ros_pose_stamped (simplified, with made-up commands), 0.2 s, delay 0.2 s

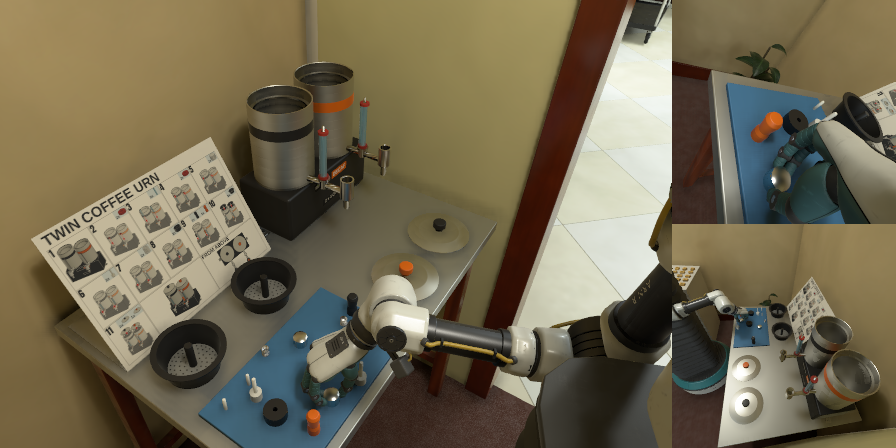R 408 -238 30, 0 0 -100, 90 44 0, 20, tips 16 29 124, 24 65 125, 7 63 125, -10 40 61, -21 40 55. Base. Camera 310 247 833, 14 -76 -64, -98 -19 1
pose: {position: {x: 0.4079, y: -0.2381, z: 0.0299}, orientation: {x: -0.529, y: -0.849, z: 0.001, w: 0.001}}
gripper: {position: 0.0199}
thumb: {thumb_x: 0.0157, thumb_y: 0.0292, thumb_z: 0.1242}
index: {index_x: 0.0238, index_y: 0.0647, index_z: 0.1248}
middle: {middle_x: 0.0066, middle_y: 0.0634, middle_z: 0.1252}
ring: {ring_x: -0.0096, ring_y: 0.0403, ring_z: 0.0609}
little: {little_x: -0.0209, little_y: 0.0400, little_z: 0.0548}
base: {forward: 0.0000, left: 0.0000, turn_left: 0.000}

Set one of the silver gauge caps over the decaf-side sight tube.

pose: {position: {x: 0.4081, y: -0.2399, z: 0.0502}, orientation: {x: -0.533, y: -0.846, z: 0.001, w: 0.001}}
gripper: {position: 0.0052}
thumb: {thumb_x: 0.0164, thumb_y: 0.0431, thumb_z: 0.1205}
index: {index_x: 0.0227, index_y: 0.0586, index_z: 0.1231}
middle: {middle_x: 0.0063, middle_y: 0.0555, middle_z: 0.1224}
ring: {ring_x: -0.0095, ring_y: 0.0412, ring_z: 0.0573}
little: {little_x: -0.0211, little_y: 0.0408, little_z: 0.0522}
base: {forward: 0.0000, left: 0.0001, turn_left: 0.000}
